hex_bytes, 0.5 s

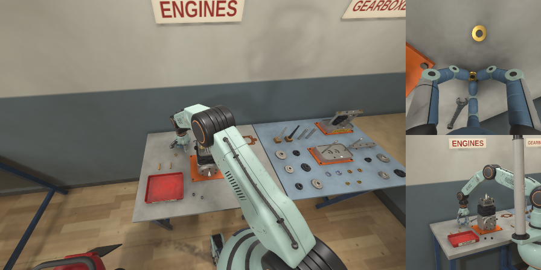R -123 738 510, 0 100 0, -40 0 92, 14, tips 0 -16 133, 13 7 133, -13 7 132. Base. Head -8 50. Camera 744, 0 77 64, 100 0 0

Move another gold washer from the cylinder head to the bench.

80280483D800800800FFE8007EC81381680E8177EF80F814800800800800800
